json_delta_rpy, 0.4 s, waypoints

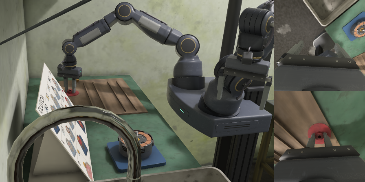R 602 -360 28, 0 0 -100, 89 -45 0, 28. L 178 420 280, 0 0 -100, 71 -70 0, 110. Base. Camera 708 1115 611, -28 -89 -37, -96 28 6

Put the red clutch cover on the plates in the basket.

{"right": {"position": {"x": -3.0, "y": 8.4, "z": 58.7}, "rotation": {"roll": 0.0, "pitch": -0.1, "yaw": 0.0}, "grip": 0.00}, "left": {"position": {"x": -0.6, "y": 0.2, "z": 0.0}}}
